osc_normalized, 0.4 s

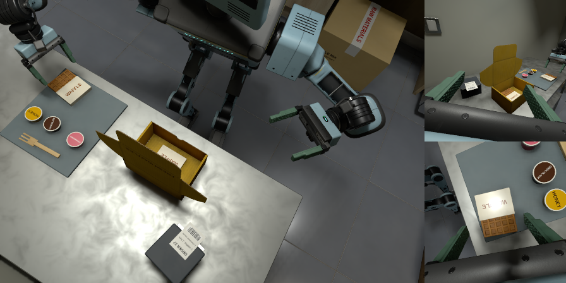R 438 -403 891, 8 35 -93, 97 -26 -1, 103. L 447 299 1078, 67 -74 -7, -73 -65 -21, 110. Base. Camera 835 169 1752, -41 -4 -91, -38 92 13

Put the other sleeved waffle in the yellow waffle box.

[0.005, 0.018, -0.073, 0.001, 0.000, 0.006, -0.87, 0.000, 0.000, 0.000, 0.000, 0.000, 0.000, -1.00, 0.000, 0.000, 0.000]
